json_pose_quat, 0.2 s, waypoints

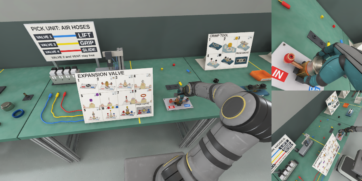R 482 -189 64, -3 -1 -100, 97 -23 -3, 43, tips 13 12 105, 18 67 105, 4 68 105. Base. Camera 19 150 655, 69 -8 -72, -11 -99 0
{"arm": {"position": [0.482, -0.189, 0.064], "rotation": [0.006, -0.784, -0.621, 0.017], "gripper": 0.043, "thumb": [0.013, 0.012, 0.105], "index": [0.018, 0.067, 0.105], "middle": [0.004, 0.068, 0.105]}, "base": [0.000, 0.000, 0.000]}

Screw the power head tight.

{"arm": {"position": [0.484, -0.190, 0.071], "rotation": [0.000, -0.580, -0.815, 0.003], "thumb": [0.013, 0.012, 0.104], "middle": [0.004, 0.067, 0.105]}}
